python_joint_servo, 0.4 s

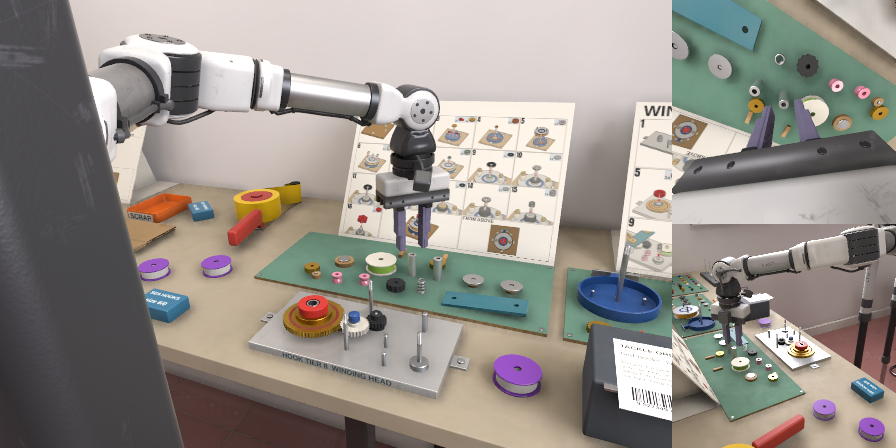R joints -20 95 104 82 82 77 92, 794 -198 65, 0 0 -100, -47 88 0, 29. Torso joints 646. Base. Camera 44 -266 411, 89 24 -38, 24 -97 -5
arm.servo_j([-0.349, 1.659, 1.810, 1.423, 1.440, 1.346, 1.602])
arm.gripper.move(0.029)
torso.move(0.646)
base.move(0.000, 0.000, 0.000)

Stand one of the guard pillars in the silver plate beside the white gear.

arm.servo_j([-0.345, 1.640, 1.825, 1.417, 1.456, 1.329, 1.600])
